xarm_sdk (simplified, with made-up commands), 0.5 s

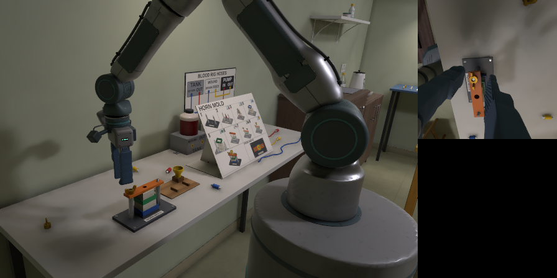R 492 272 145, 0 -1 -100, 99 -12 0, 40. Base. Camera -284 595 542, 73 -60 -33, -62 -78 5
arm.set_servo_cartesian([491.5, 271.8, 144.5, -179.9, 0.8, 82.9])
arm.set_gripper_position(377)
base.move(0.0, 0.0, 0.0)

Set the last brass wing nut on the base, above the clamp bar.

arm.set_servo_cartesian([557.9, 396.1, 105.6, -179.8, 0.6, 85.1])
arm.set_gripper_position(471)
base.move(0.0, 0.1, 0.0)
